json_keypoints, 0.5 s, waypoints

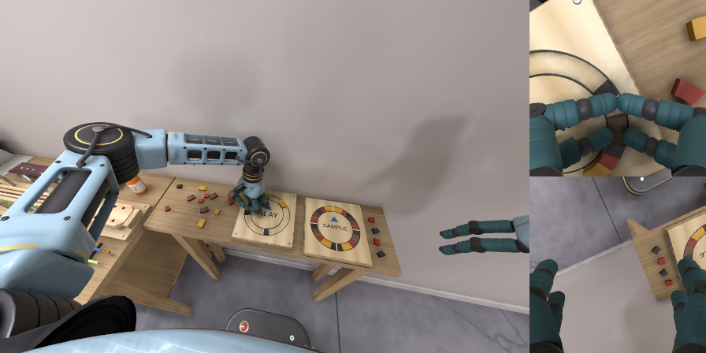R 294 -373 208, 0 1 -100, 42 91 1, 112, tips 19 -66 131, 19 66 131, -19 66 131, -19 -66 131. L 443 125 19, -19 11 -98, 49 87 0, 0, tips 19 7 108, 19 -8 108, -19 -12 109, -19 12 109. Base. Camera 130 12 545, 65 12 -75, 17 -98 0
{"right": {"points": [293.7, -373.4, 327.7, 266.3, -432.6, 207.4, 321.4, -313.0, 208.0], "thumb": [18.6, -65.9, 131.1], "index": [18.6, 65.8, 131.2], "middle": [-18.6, 65.7, 131.2], "ring": [-18.6, -65.7, 131.2]}, "left": {"points": [464.9, 112.1, 136.2, 447.5, 133.8, 19.0, 437.8, 116.3, 18.9], "thumb": [18.5, 6.6, 108.3], "index": [18.6, -7.6, 108.1], "middle": [-18.6, -12.1, 109.1], "ring": [-18.6, 12.4, 109.1]}, "base": [0.0, 0.0, 0.000]}

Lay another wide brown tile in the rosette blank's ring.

{"right": {"points": [294.0, -373.5, 327.6, 266.7, -432.7, 207.2, 321.8, -313.1, 207.9], "thumb": [18.6, -65.8, 131.2], "index": [18.6, 65.7, 131.2]}, "left": {"points": [459.0, 132.6, 160.7, 450.8, 167.2, 43.7, 424.5, 127.9, 43.5], "thumb": [18.5, 21.4, 109.2], "index": [18.6, -22.1, 109.0], "middle": [-18.6, -22.3, 108.8], "ring": [-18.6, 22.3, 108.9]}, "base": [-0.1, -0.1, 0.000]}
